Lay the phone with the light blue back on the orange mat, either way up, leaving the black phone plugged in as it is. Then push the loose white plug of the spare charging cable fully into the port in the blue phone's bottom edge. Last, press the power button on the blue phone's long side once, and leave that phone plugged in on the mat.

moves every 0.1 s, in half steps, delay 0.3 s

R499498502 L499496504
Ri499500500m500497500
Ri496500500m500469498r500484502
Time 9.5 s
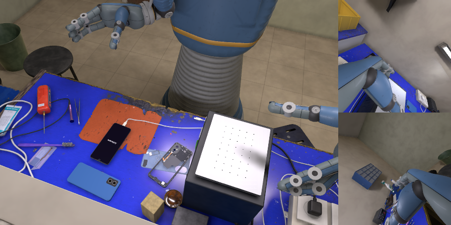C551 R433644454453513413412500547153t526483696i537667699m507668700r478668694e485547459 L566631334406532511498464593154t526517696i537333699m507332700r478331694e696553431

R499498504i493500499m501431477r500434490
Ri492500499m503415440r502407454
Ri494501499m503440433r504422417
Rm503475454r504466428
Ri499500500m501494482
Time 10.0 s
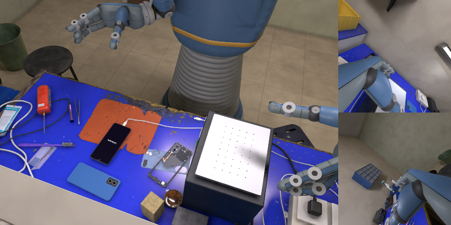C551 R433644454453513413412500547139t526483696i533666698m507630694r478641695e485547459 L566631334406532511498464593154t526517696i537333699m507332700r478331694e696553431

Rm500498490r500500489
Rt500501500i500499500m500500493r500500497
R500500500501500498500t500509502i499491503
R501502496505498497500t500514502i499486502
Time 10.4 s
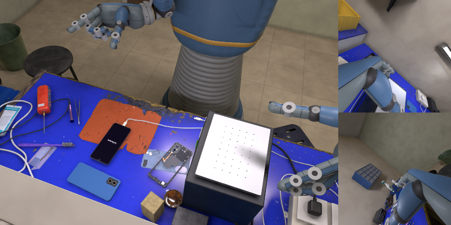C551 R433644454453513413412500547110t527482696i527668697m511570627r482565609e485547459 L566631334406532511498464593154t526517696i537333699m507332700r478331694e696553431

R500506487512498495500t500514501i500482501
R501510480521496491500i500488500
R502516470529496488500i500489500
R502520460537494484500t500500498i500487500
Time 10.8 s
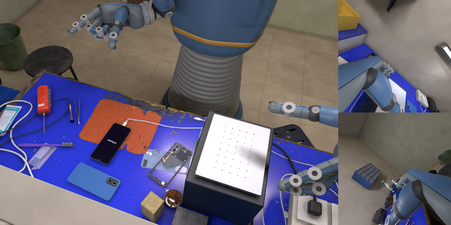C551 R433644454454514413412500547098t526490698i526658700m511570620r482565607e485546459 L566631334406532511498464593154t526517696i537333699m507332700r478331694e696553431

R501526452544494479500t500503498i500488500
R502530442550492477500t500510500i500489500
R504534436555490475500t500512500i500488499
R504534433557490475500t500512500i500488495
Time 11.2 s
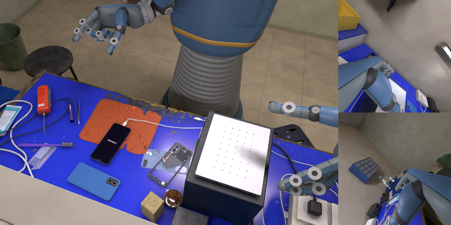C551 R434648449456529415411499545080t527499698i526640700m511570620r482565607e483537463 L566631334406532511498464593154t526517696i537333699m507332700r478331694e696553431

R505534429556488474500t500511500i501491494
R506534424556484474500t500511500i501496493
R505534416553480477500t500511500
R503534409552474478500t500510495i500500498
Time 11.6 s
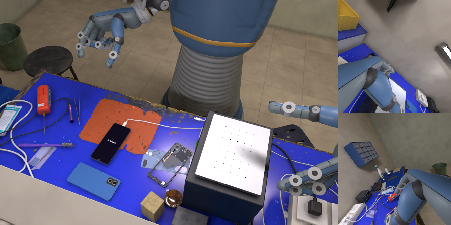C551 R434656439465559427409497541059t527511698i527623698m511570620r482565607e475519474 L566631334406532511498464593154t526517696i537333699m507332700r478331694e696553431

R502534398547468482500t501508493i500499500
R503532390543462483500t500504500i500495499m500500498r500500498
R502532382538456485500t500498502i500500501m500500499r500499500
R502532376537452487500t501502498i500501500r500500501
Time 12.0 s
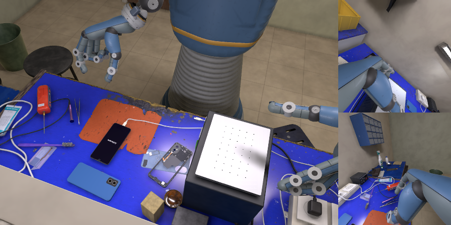C551 R436664426481583447405498532043t527526697i528619691m511570620r482565607e468511482 L566631334406532511498464593154t526517696i537333699m507332700r478331694e696553432

R500532372533450489500t500504501i500497500m500500499r500500499
R500532372529448490500t500509500i501492498m500499495r500500495
R500532375523448491500t498500496i500502500m500500501r500500501
R500532382518446494500t498497495r500500502
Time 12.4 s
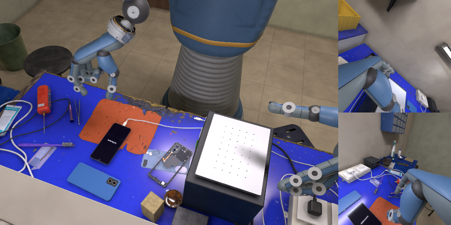C551 R438671405502596471400504506038t528530694i528618691m511570619r482564606e459516481 L566631334406532510498464593154t526517696i537333699m507332700r478331694e696553432

R497532391511444496500t498495496
R498532399504442498500t501498498r500500501
R496530408496442499500t502500499
R497528417490442499500
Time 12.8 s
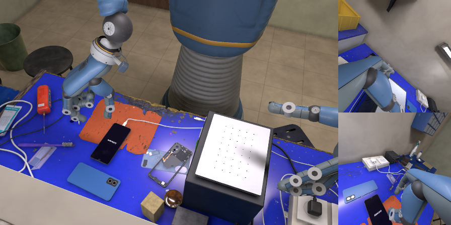C551 R439676386513598488402510481035t527532691i528618691m511570619r482564606e451526477 L566632334406532510498464593154t526517696i537333699m507332700r478331694e696553432

R495528422486442501500
R498528425483440501500
R496530426482442500500
R495532431482446500500 L499496502
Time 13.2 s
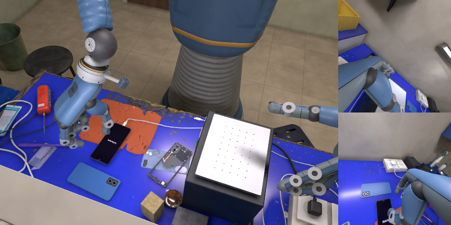C551 R439681370517598496415513449038t528531690i528619691m511570619r482564607e443538474 L566631334406532510498464593154t526517696i537333699m507332700r478331694e696553432

R495532438484454500500
R495532446486462501500
R495528456489470501500
R494526469490480499500
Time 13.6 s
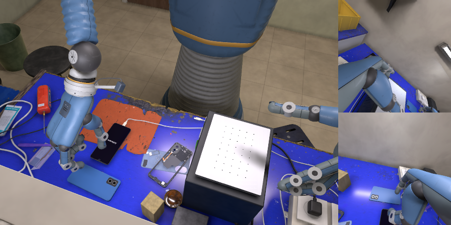C551 R439687354519598495441508420038t528531690i528619691m511570620r482564607e434553474 L566631334406532510498464593154t526517696i537333699m507332700r478331694e696553432

R494522482493488499500
R496518492
R498514499
hold
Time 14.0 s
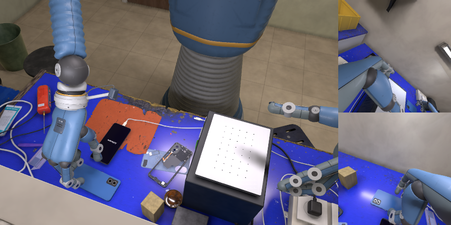C551 R438691346519598494456503410038t528531690i528619691m511570620r482564607e429565474 L566631333406532511498464593154t526517696i537333699m507332700r478331694e696553432

hold
hold
hold
hold
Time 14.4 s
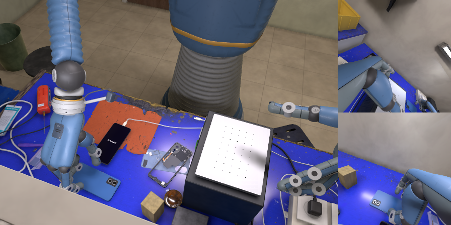C551 R437693345520598493457502410038t528531690i528619691m511570620r482564607e429567474 L566631334406532511498464593154t526517696i537333699m507332700r478331694e696553432

R503502505
R505508504499500502500
R507516504
R509522502
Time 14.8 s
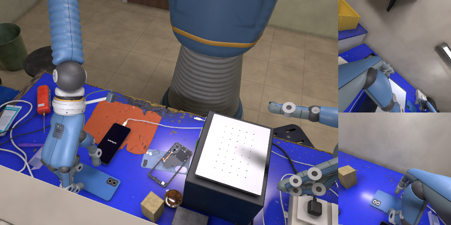C551 R437693345520598493457502410038t528531690i528619691m511570620r482564607e429567473 L566631334406532511498464593154t526517696i537333699m507332700r478331694e696553432

R509522502
R506520502
R502516504
R500514506
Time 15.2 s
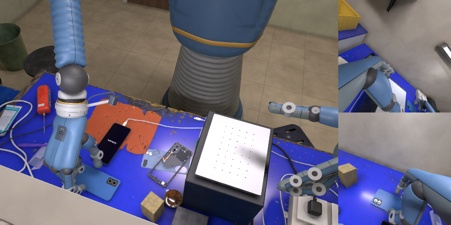C551 R438696345519598493457502410038t528531690i528619691m511570620r482564607e431569472 L566631333406532511498464593154t526517696i537333699m507332700r478331694e696553432

R500514506
R500510506
hold
hold
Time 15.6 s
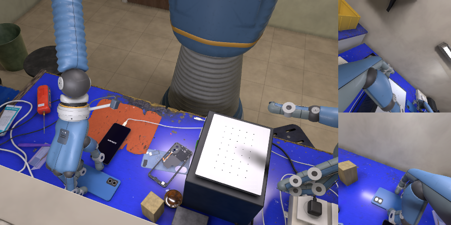C551 R439700344519598493457502410038t528531690i528619691m511570620r482564607e431571472 L566631334406532511498464593154t526517696i537333699m507332700r478331694e696553432

Rt500503499i500497499
Rt500505499i500495499m500500497r500500497
Rm500500496r500501496
R502502507m500500496r500501496
Rm500500497
Rr500500498
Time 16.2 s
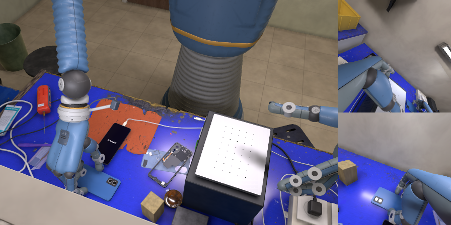C551 R439701344519598492457501410037t528531689i528619690m511570619r482564606e432572471 L566631334406532511498464593154t526517696i537333699m507332700r478331694e696553432

R502500507
Re508520494
R502498507
hold
R502498507
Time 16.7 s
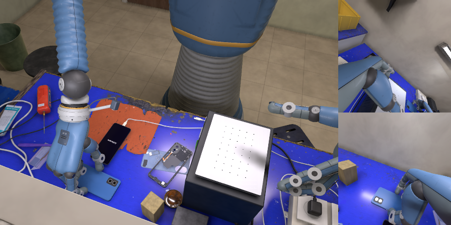C551 R439700344519598492457501410037t528531689i528618690m511570614r482565601e432572471 L566631334406532511498464593154t526517696i537333699m507332700r478331694e696553432

R500496506
hold
R500496506
Rt500503499i500497499m500500499
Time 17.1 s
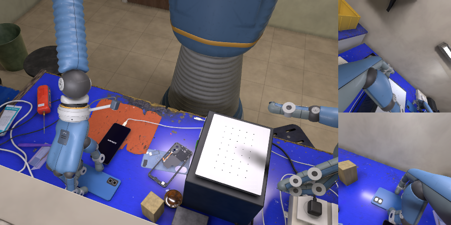C551 R439700344519598492457502410035t528533689i528617690m511570614r482565601e432571471 L566631333406532511498464593154t526517696i537333699m507332700r478331694e696553432

R502496507t500504499i500497499m500500498r500500499
Ri500496499r500500498
R502494507t500504499m500500498
Rt501505498i501495498m500500498r500501498
R500494506t501506498
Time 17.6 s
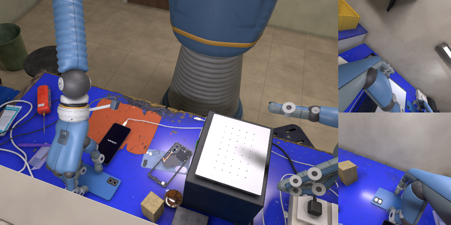C551 R439700344519598493457502410031t528535688i528615690m511570613r482565601e432571471 L566631333406532511498464593154t526517696i537333699m507332700r478331694e696553432

Rt501507498i501494498m500500498r500501498
Rt500508498i501493498
Ri501492498m500500498
Rt500509497r500500499
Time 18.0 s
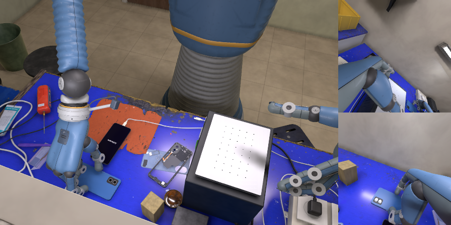C551 R439700344519598493457502410031t528535688i528615689m511570610r482566598e432571471 L566631333406532511498464593154t526517696i537333699m507332700r478331694e696553432

Rt501510497i501491497m500500498r500500498
R502492504t501511497i501490497
hold
R502488504t501512496i502488496m500501498r500501499
R500486506
R500482506t501514496i502487496r500501498
